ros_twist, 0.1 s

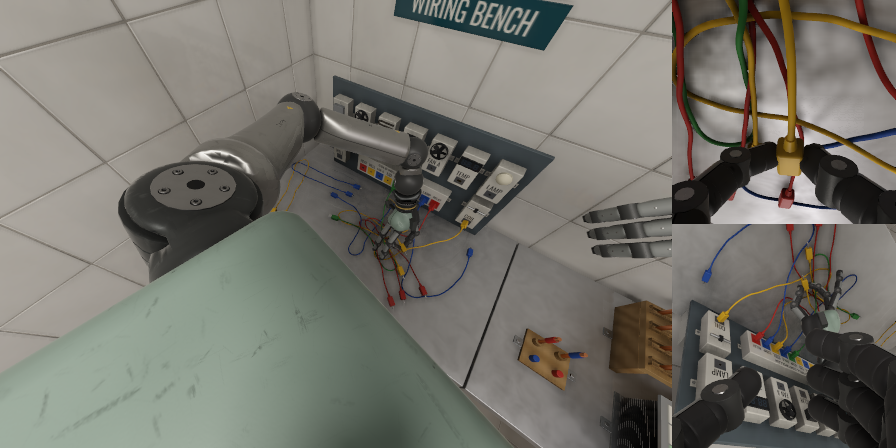R 503 -74 1298, 5 44 -89, -87 46 18, 27, tips 0 -23 145, 23 21 146, 0 21 146, -23 21 146. L 486 179 907, -15 -33 -93, 93 -36 -3, 9, tips 0 17 144, 23 -85 142, 0 -9 146, -23 -83 143. Base. Camera 100 54 1570, 35 42 -84, 77 -64 0

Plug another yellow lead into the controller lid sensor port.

right_twist: {linear: {x: 0.000, y: 0.000, z: 0.000}, angular: {x: 0.00, y: 0.00, z: 0.00}}
right_gripper: {position: 0.027}
right_thumb: {thumb_x: 0.000, thumb_y: 0.000, thumb_z: 0.000}
right_index: {index_x: 0.000, index_y: 0.000, index_z: 0.000}
right_middle: {middle_x: 0.000, middle_y: 0.000, middle_z: 0.000}
right_ring: {ring_x: 0.000, ring_y: 0.000, ring_z: 0.000}
left_twist: {linear: {x: 0.003, y: -0.001, z: 0.009}, angular: {x: 0.00, y: 0.01, z: 0.04}}
left_gripper: {position: 0.000}
left_thumb: {thumb_x: 0.000, thumb_y: 0.000, thumb_z: 0.000}
left_index: {index_x: 0.000, index_y: 0.000, index_z: 0.000}
left_middle: {middle_x: 0.000, middle_y: 0.000, middle_z: 0.000}
left_ring: {ring_x: 0.000, ring_y: 0.012, ring_z: 0.007}
cmd_vel: {linear: {x: 0.000, y: 0.000}, angular: {z: 0.00}}
